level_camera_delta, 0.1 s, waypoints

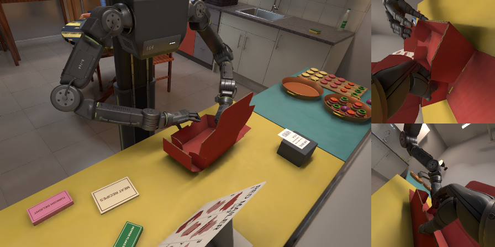R 67 634 828, 55 79 27, 71 -62 34, 70, tips 13 -2 104, 17 80 105, 3 81 105, -11 82 103, -23 81 90. L 234 668 839, 43 81 -40, 69 -1 73, 0, tips 12 -37 102, 18 -47 107, 1 -45 106, -6 -20 90, -23 -40 92. Base. Camera 718, 5 61 79, 100 -8 0

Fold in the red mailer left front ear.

R519495483501500500499t500500500i500499500m500500500r500500500l499501499 L500509501503500502500t506473484i498526487m504510494r496485511l501500500 B500500501
